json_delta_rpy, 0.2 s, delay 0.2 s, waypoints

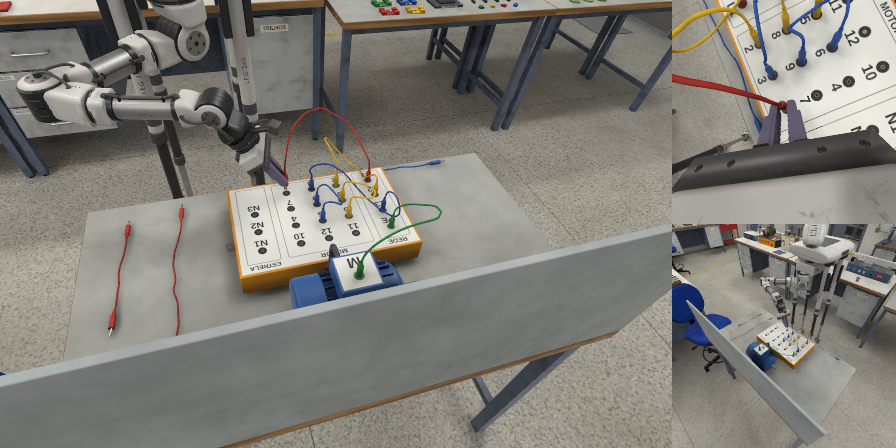R 648 168 111, 12 54 -83, 98 -22 0, 11. Base. Camera 1361 56 746, -63 23 -74, 29 96 5

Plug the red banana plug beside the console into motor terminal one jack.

{"arm": {"position": {"x": -0.1, "y": 0.3, "z": -11.4}, "rotation": {"roll": -0.3, "pitch": -0.1, "yaw": 0.3}, "grip": 0.00}, "base": {"forward": 0.2, "left": 0.1, "turn_left": 0.0}}
